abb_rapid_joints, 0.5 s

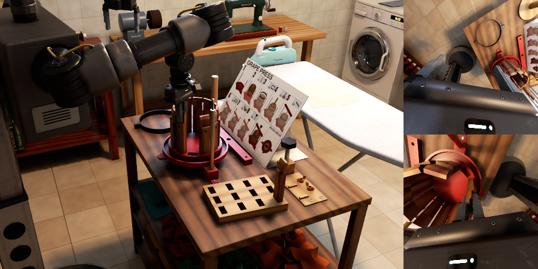R joints 106 11 -113 109 -68 8 75, 468 -92 1006, 1 -2 -100, -93 -36 0, 10. L joints 144 39 -128 116 -72 36 -161, 450 310 1219, 0 0 -100, 65 -76 0, 110. Torso joints 804. Base. Camera -183 -1204 1681, 48 72 -50, 84 -55 1
T_ROB_R: MoveAbsJ [105.5,11.2,-112.8,109.0,-67.5,7.9,75.2], vmax, fine, tool0;
T_ROB_R: g_MoveTo 10.3;
T_ROB_L: MoveAbsJ [144.2,38.5,-128.2,116.2,-72.1,35.9,-160.5], vmax, fine, tool0;
T_ROB_L: g_MoveTo 110.0;
Set_torso [803.8];
Set_base [0.0,0.0,0.0];

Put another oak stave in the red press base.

T_ROB_R: MoveAbsJ [103.8,11.0,-113.5,108.2,-67.0,6.3,74.6], vmax, fine, tool0;
T_ROB_R: g_MoveTo 26.3;
T_ROB_L: MoveAbsJ [144.1,38.4,-128.3,116.0,-72.1,35.9,-160.6], vmax, fine, tool0;
